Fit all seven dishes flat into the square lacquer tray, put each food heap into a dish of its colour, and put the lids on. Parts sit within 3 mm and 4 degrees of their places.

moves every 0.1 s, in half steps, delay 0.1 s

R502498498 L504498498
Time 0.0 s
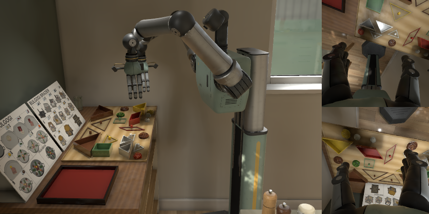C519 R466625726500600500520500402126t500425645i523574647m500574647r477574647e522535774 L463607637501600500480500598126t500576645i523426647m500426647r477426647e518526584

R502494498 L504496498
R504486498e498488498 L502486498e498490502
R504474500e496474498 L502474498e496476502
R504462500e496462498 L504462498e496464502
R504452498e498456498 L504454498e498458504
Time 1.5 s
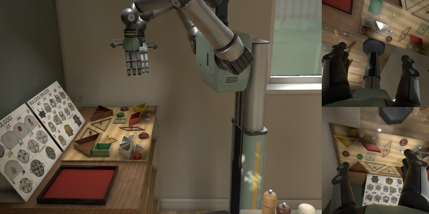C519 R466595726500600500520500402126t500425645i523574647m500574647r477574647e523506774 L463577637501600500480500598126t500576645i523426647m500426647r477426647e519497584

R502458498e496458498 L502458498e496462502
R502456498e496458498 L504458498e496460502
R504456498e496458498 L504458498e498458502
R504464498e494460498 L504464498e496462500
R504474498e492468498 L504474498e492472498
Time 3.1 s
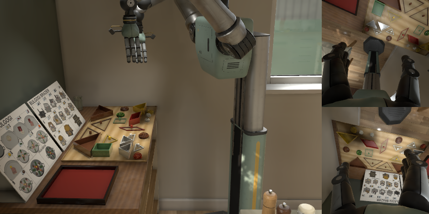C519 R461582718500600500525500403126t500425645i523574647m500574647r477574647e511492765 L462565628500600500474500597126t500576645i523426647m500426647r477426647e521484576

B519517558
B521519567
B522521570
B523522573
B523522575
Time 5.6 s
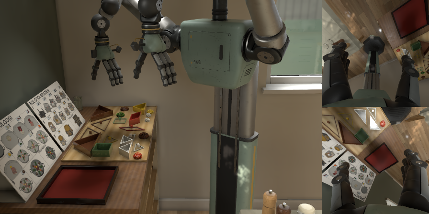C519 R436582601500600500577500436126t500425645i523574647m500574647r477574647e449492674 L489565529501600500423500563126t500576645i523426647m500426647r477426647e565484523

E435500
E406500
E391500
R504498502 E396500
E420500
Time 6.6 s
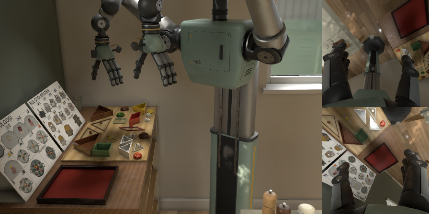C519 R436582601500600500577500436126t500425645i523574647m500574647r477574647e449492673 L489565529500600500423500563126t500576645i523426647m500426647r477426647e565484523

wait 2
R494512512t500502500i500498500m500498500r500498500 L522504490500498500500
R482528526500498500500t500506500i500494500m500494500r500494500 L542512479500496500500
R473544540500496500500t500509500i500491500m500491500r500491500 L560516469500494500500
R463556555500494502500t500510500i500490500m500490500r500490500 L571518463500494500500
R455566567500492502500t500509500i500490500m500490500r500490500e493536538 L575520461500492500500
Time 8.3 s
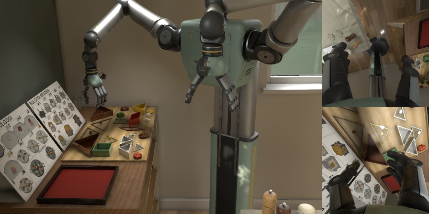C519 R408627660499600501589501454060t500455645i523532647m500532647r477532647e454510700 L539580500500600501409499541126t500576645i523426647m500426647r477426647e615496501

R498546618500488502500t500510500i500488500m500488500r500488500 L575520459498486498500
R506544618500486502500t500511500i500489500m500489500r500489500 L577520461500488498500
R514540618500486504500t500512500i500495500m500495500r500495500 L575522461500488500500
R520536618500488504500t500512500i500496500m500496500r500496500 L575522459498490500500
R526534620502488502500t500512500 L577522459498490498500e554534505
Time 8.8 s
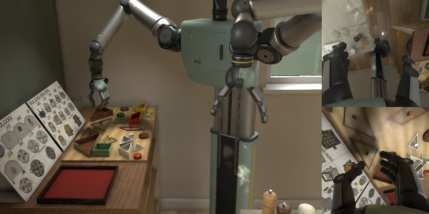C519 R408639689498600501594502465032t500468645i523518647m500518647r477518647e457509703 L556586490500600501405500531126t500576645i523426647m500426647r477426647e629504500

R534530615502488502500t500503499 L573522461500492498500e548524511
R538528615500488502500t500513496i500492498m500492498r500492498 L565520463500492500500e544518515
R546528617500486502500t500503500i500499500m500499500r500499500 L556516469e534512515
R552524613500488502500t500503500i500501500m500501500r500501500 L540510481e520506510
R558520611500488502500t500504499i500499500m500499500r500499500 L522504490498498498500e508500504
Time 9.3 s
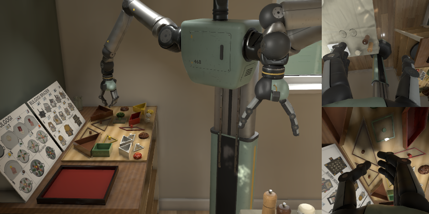C519 R417649722497600501597503477014t500482644i523513646m500513646r477513646e459512707 L575592479500600501403499524126t500576645i523426647m500426647r477426647e643512503

R564518611502488500500t500501501i500502501m500502501r500502501
R568516605502490500500
R574512601500490502500i500502500m500502500r500502500e516530526
R580510597500490502500i500501500m500501500r500501500e531530534
R583508593500492502500e535532535
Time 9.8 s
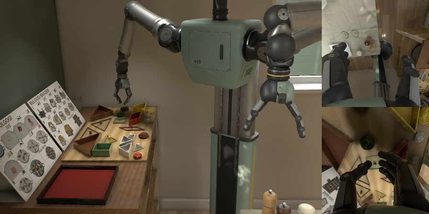C519 R437654755496600500599504488016t500482645i523515647m500515647r477516647e464521714 L577592478501600500403501523126t500576645i523426647m500426647r477426647e644512504

R575504575500494500500e535526531
R565502563502494500500e555514535
R557502553502494500500e589510547
R563504553e605520550
R571506553500498500500e601528540
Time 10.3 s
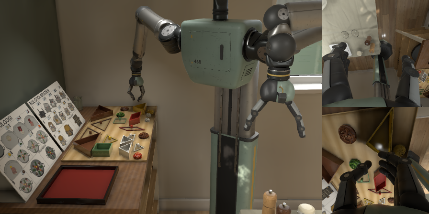C519 R454656772495600500600505494016t500482645i523516647m500516647r477516647e478525723 L577592478501600500403501523126t500576645i523426647m500426647r477426647e644512504

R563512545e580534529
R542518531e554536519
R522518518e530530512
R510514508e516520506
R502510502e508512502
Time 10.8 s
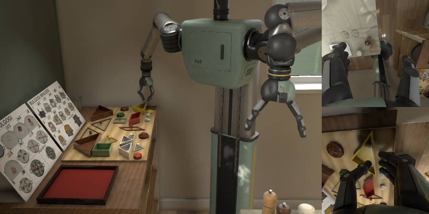C519 R468660783495600500600505494016t500482645i523516647m500516647r477516647e498535731 L577592478500600500403500523126t500576645i523426647m500426647r477426647e644512504

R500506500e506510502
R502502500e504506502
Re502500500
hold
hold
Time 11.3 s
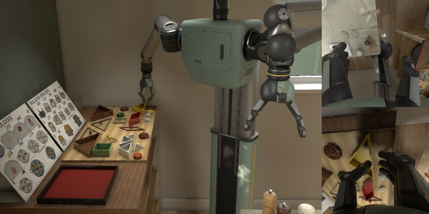C519 R468661783495600500600505495016t500482645i523516647m500516647r477516647e499537731 L577592478501600500403501523126t500576645i523426647m500426647r477426647e644512504

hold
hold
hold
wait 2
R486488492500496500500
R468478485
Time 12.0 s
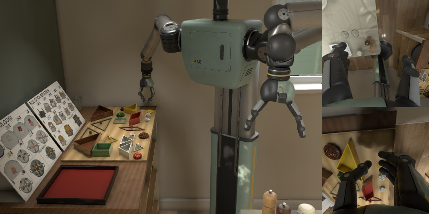C519 R468661783495600500600505495016t500482645i523516647m500516647r477516647e499537731 L577592478501600500403501523126t500576645i523426647m500426647r477426647e644512504

R448482475500494500500
R431494467500490500500
R436508469500492500500
R454516479500496498500
R476516488500498500500
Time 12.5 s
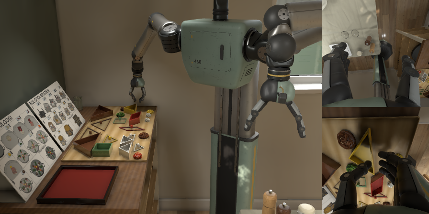C519 R452660775496600500600504502016t500482645i523516647m500516647r477516647e489535729 L577592478501600500403501523126t500576645i523426647m500426647r477426647e644512504

R492514496
R500510500
hold
R504500500
hold
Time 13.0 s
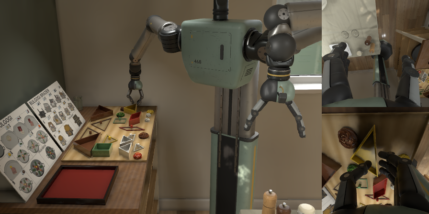C519 R451663775495600500600505502016t500482645i523516647m500516647r477516647e488537729 L577592478501600500403501523126t500576645i523426647m500426647r477426647e644512504

hold
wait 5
R502510500e506510502
R502522498e508522504
R502530500e510536506
R502532502502500500500e506536504
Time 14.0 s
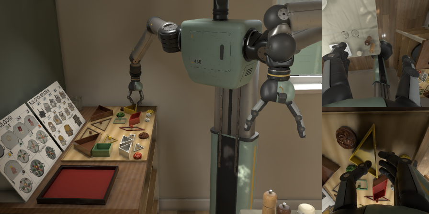C519 R451666775495600500600505502016t500482645i523516647m500516647r477516647e489542730 L577592478501600500403501523126t500576645i523426647m500426647r477426647e644512504

R502528500e506530504
R500520498e504524502
R500512498e504518502
R500508500e504516502
Re504510502
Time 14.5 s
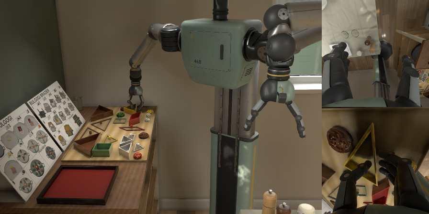C519 R451673775495600500600505502016t500482645i523516647m500516647r477516647e491549730 L577592478501600500403501523126t500576645i523426647m500426647r477426647e644512504

hold
hold
Rt500502500i500498500m500498500r500498500
R502498498t500506500i500495500m500495500r500495500
Ri500495500m500495500r500495500
Rt500506500i500495500m500495500r500495500
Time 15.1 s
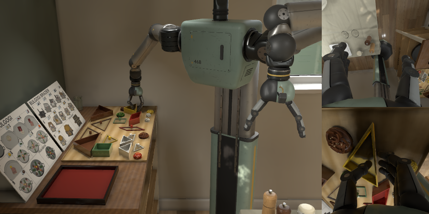C519 R451673775495600501600505502011t500485645i523513647m500513647r477513647e491549730 L577592478501600500403501523126t500576645i523426647m500426647r477426647e644512504

Rt500506500i500495500m500495500r500495500
Rt500505500i500495500m500495500r500495500
Rt500506500i500494500m500494500r500494500
Rt500512494i500494497m500494497r500494497
Rt500524485i500488493m500488493r500488493
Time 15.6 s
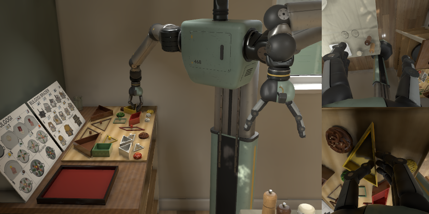C519 R451673775495600501600505502001t500490646i523508648m500508648r477508648e491549730 L577592478501600500403501523126t500576645i523426647m500426647r477426647e644512504

Rt500532477i500483490m500483490r500483490
Rt500530479
R502494500t500530479i500482491m500482491r500482491
R502476502t500530480
R502454500
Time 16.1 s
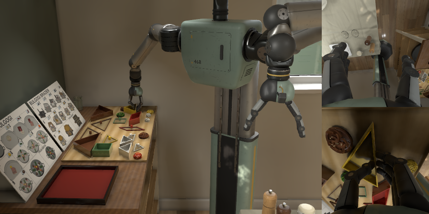C519 R451673775495600500600505502000t500492644i523508646m500508646r477507646e491549730 L577592478501600500403501523126t500576645i523426647m500426647r477426647e644512504

R504432492
R500420478500502500500
R487438438498506500500
R476464398498510500500e524458498
R472482380500510500500e516472498
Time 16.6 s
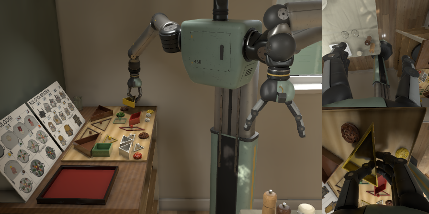C519 R449657768496600501600504500000t500492644i523508646m500508646r477507646e495533730 L577592478501600500403501523126t500576645i523426647m500426647r477426647e644512504

R470492374500512500500e506484498
R470498374498514500500
R468498374498514502500
R470498378500514500500e480510498
R470498376498514500500
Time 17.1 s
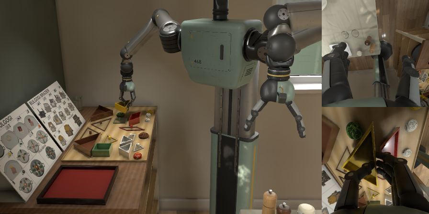C519 R440654732496600502599504487000t500492644i523508646m500508646r477507646e494530729 L577592478501600500403501523126t500576645i523426647m500426647r477426647e644512504

R470498376498516500500
R472496378500518500500e448524491
R470496376500518500500e440528487
R470498376498516500500e432530481
R472498380498518500500e422532471
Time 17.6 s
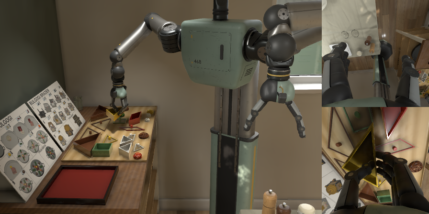C519 R431654701496600502596504472000t500492644i523508646m500508646r477507646e483535727 L577592478501600500403501523126t500576645i523426647m500426647r477426647e644512504

R470496378500518500500e413534463
R472496378500518500500e409532453
R470496376500518502500e409534445
R472498380500518500500e411536435
R470496376500518500500
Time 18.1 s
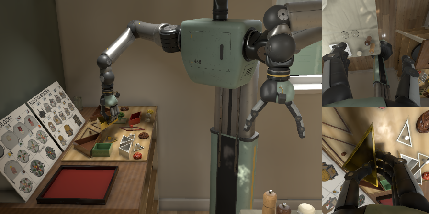C519 R422654664497600503589504455000t500492644i523508646m500508646r477507646e455546713 L577592478501600500403501524126t500576645i523426647m500426647r477426647e644512504

R472498378500518500500
R472496380500518502500
R470496378500518502500
R472496382500516502500
R472496378500516502500
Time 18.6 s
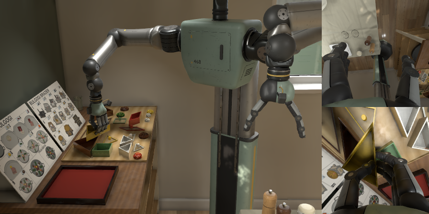C519 R413655629498600503580504440000t500492644i523508646m500508646r477507646e434553687 L577592478501600500403501524126t500576645i523426647m500426647r477426647e645512504

R470496378500516500500e452516385
R470496380500514500500e460510379
R470496380500512502500
R470496380500512502500
R472498384500512502500
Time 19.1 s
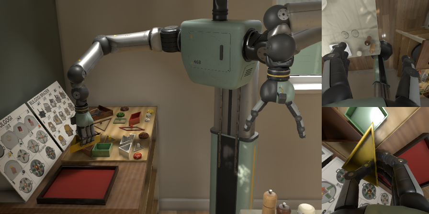C519 R405655599499600504572503431000t500492644i523508646m500508646r477507646e425556661 L577592478501600500403501523126t500576645i523426647m500426647r477426647e645512504

R474504394498510502500
R479512412498506502500
R485520438500504502500
R491524460
R496520484
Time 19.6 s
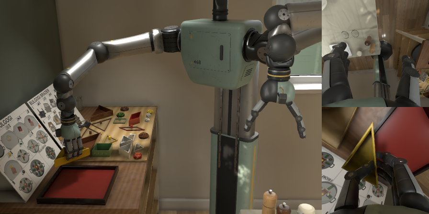C519 R399658572499600504566503425000t500492644i523508646m500508646r477507646e425560633 L577592477501600500403501523126t500576645i523426647m500426647r477426647e645512504

R500514496
R500508502
R500504502
hold
R502498502
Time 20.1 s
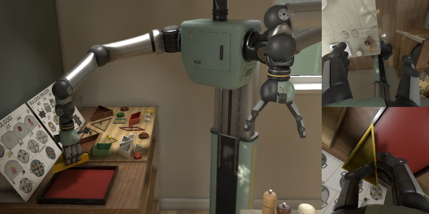C519 R398662570499600504566504425000t500492644i523508646m500508646r477507646e426562629 L577592478501600500403500523126t500576645i523426647m500426647r477426647e645512504

hold
hold
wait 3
R502496504
hold
hold
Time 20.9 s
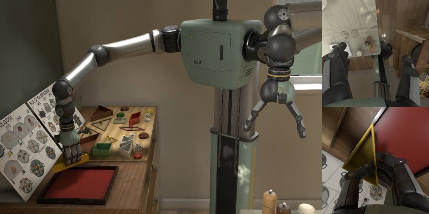C519 R398662570499600504566504425000t500492644i523508646m500508646r477507646e426562629 L577592478501600500403501523126t500576645i523426647m500426647r477426647e645512504

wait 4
R498510502498502498500
R494522500494504494500
R494526502494502494500
R494528502496502494500
R498526502
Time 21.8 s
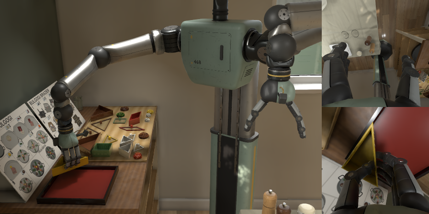C519 R397666570502600500564499424000t500492644i523508646m500508646r477507646e426565629 L577592478501600500403501523126t500576645i523426647m500426647r477426647e645512504

R502524502498500500500
R502516502
R500510502
R502504502
hold
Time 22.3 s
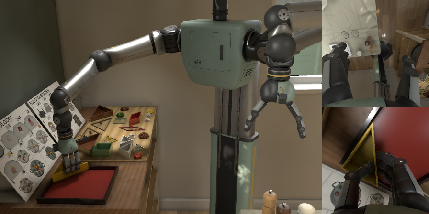C519 R396673570503600499564497423000t500492644i523508646m500508646r477507646e427568627 L577592478501600500403501523126t500576645i523426647m500426647r477426647e645512504

R502498502t500529481i500481491
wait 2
Rt500516492i500490496m500490496r500490496
Rt500501500i500499500m500499500r500499500
R502496502t500499500i500501500m500501500r500501500
hold
R500496502t500500499i500501499m500501499r500501499
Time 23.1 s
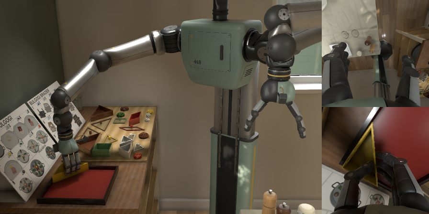C519 R396673570503600499564497423002t500490645i523509647m500509647r477509647e427568627 L577592478501600500403500523126t500576645i523426647m500426647r477426647e645512504

R500490502t500500499
R502476502t500496499i500505499m500505499r500505499
R502462506t500492499i500507500m500507500r500507500e494476506
R508442520500498500500t500493500i500505501m500505501r500505501
R517430538500496500500m500503501r500503501
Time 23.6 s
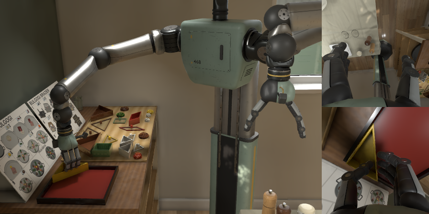C519 R396666570503600499564497423012t500485644i523514646m500514646r477514646e426565629 L577592478501600500403501523126t500576645i523426647m500426647r477426647e645512504

R529448572500492500500
R544472605500490500500t500500501
R550488621502486498500
R550496621502484498500
R550500621500484500500
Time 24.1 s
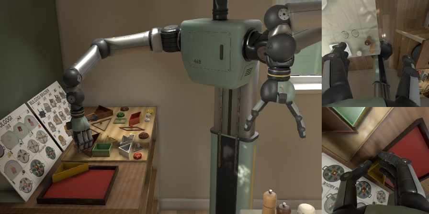C519 R408657598502600500573499431016t500482645i523516647m500516647r477516647e425558663 L577592478500600500403500523126t500576645i523426647m500426647r477426647e645512504

R548500617500484500500
R550498621502482500500
R552498619502480500500
R550500619500480500500
R548500619500480500500
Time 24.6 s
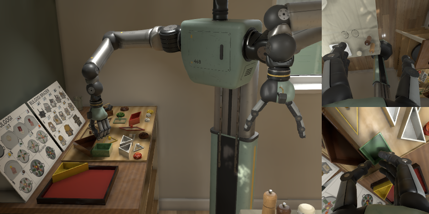C519 R419656627500600501583500444016t500483645i523516647m500516647r477516647e434554687 L577592478501600500403501523126t500576645i523426647m500426647r477426647e645512504

R548498617500480500500e569472591 Le496500498
R550498619500480502500e581470591
R550500619500480502500e589468585
R550500619502480500500
R550498617500480502500
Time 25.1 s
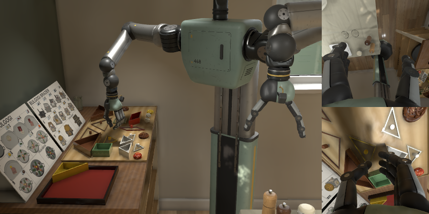C519 R434657664499600502593502463016t500483645i523516647m500516647r477516647e460542717 L577592478501600500403501523126t500576645i523426647m500426647r477426647e645512503

R550498619500480502500e603454554
R550498619500480502500e609458546
R548500619500480502500e601460532
R548500621500482502500e598458524
R548500617498484502500e584458513
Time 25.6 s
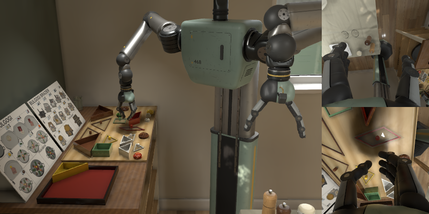C519 R446657694497600501598504479016t500483645i523516647m500516647r477516647e484532727 L577592478501600500403500523126t500576645i523426647m500426647r477426647e644512504

R548500617500486502500e548440495
R550502619500486502500e506428480
R544506605500488500500e474440474
R535510591500492500500e474468482
R525516568500494502500
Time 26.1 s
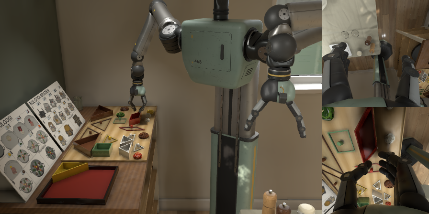C519 R458658724496600501600504492016t500483645i523516647m500516647r477516647e492517725 L577592478500600500403500523126t500576645i523426647m500426647r477426647e644512504

R519520546500496502500
R512520524
R506514510
R502510502
R500506500
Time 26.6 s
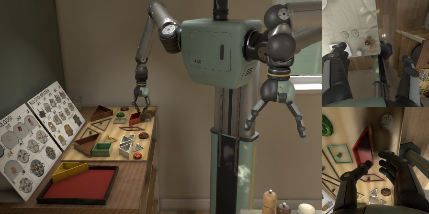C519 R462663733495600500600505494016t500483645i523516647m500516647r477516647e491520725 L577592478500600500403500523126t500576645i523426647m500426647r477426647e644512504

hold
hold
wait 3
R502500498
hold
hold
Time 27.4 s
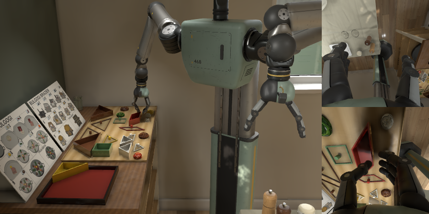C519 R462663733495600500600505494016t500483645i523516647m500516647r477516647e491520726 L577592478501600500403501523126t500576645i523426647m500426647r477426647e644512504

hold
R494510502500498500500
R488520500
R488528500500498500500
R494532502
R498530500
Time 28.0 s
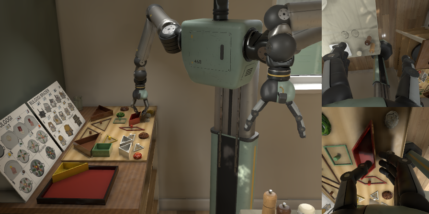C519 R460667733495600500600505495016t500483645i523516647m500516647r477516647e488524726 L577592478501600500403501523126t500576645i523426647m500426647r477426647e644512504

R500520502
R502512500
R502506500
R502504500
hold
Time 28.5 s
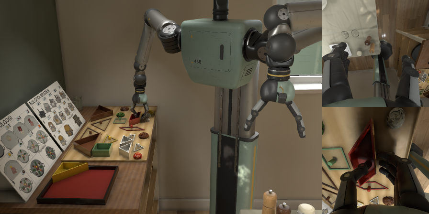C519 R459673733495600500600505495016t500483645i523516647m500516647r477516647e485529727 L577592478501600500403501523126t500576645i523426647m500426647r477426647e644512504

hold
hold
Rt500504500i500496500m500496500r500496500
Rt500506500i500494500m500495500r500495500
Ri500494500m500495500r500495500
Rt500506500i500494500m500495500r500495500
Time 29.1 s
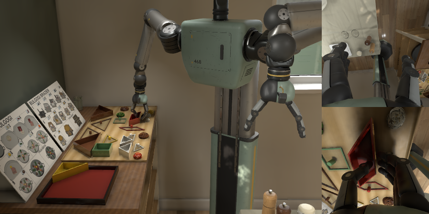C519 R459673733495600500600505495007t500487645i523511647m500512647r477512647e485529727 L577592478501600500403501523126t500576645i523426647m500426647r477426647e644512504

Rt500506500i500494500m500495500r500495500
Rt500501500i500495500m500495500r500495500
Rt500502499i500498499m500499500r500499500
Rt500514493i500492496m500494497r500494497
Rt500526485i500486493m500488494r500488494
Rt500533478i500482490m500484491r500483491
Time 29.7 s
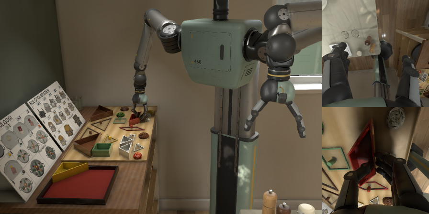C519 R459673733495600500600505495000t500490645i523507647m500507647r477507647e485529727 L577592478501600500403501523126t500576645i523426647m500426647r477426647e644512504

hold
R502486500i500482491m500484492
R500466500e516472498
R500442498e526452494
R502420492e532434488
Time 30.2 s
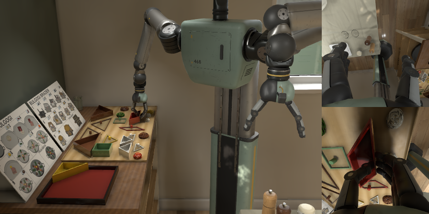C519 R459668733495600500600505495000t500491644i523506646m500507646r477507646e488523726 L577592478501600500403501523126t500576645i523426647m500426647r477426647e644512504

R491422466
R477442422
R464468393
R458486383e466502491
R458496381e458520495
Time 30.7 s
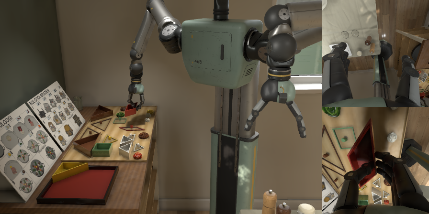C519 R453653715495600501600505496000t500491644i523506646m500507646r477507646e486513722 L577592478501600500403501523126t500576645i523426647m500426647r477426647e644512504

R460498381498502500500
R462498385
R462498381
R462498379e428552479
R462498383e426560473
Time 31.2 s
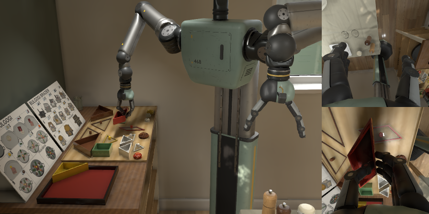C519 R441653681495600500600505495000t500491644i523506646m500507646r477507646e468523718 L577592478501600500403501523126t500576645i523426647m500426647r477426647e644512504

R462498385e423564467
R462498383e419568455
R460498383e421574447
R460498381
R460498381
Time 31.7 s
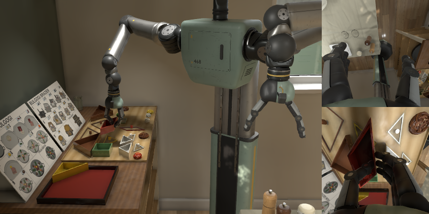C519 R431653652496600500600504494000t500491644i523506646m500507646r477507646e451538709 L577592478501600500403501523126t500576645i523426647m500426647r477426647e644512504

R462498383
R462498381
R462498383
R462496383
R462496383500502502500e458536385
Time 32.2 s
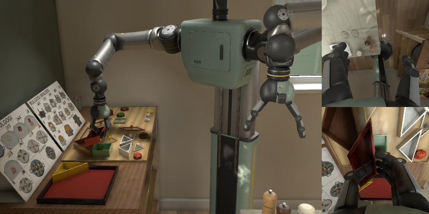C519 R418653615496600500600504494000t500491644i523506646m500507646r477507646e431561680 L577592478501600500403501523126t500576645i523426647m500426647r477426647e645512504

R462498383e462508377
R460496381e468488372
R460496383e476474366
R458494385t500530480r500482491e488480368
R458492383500500502500e502496368
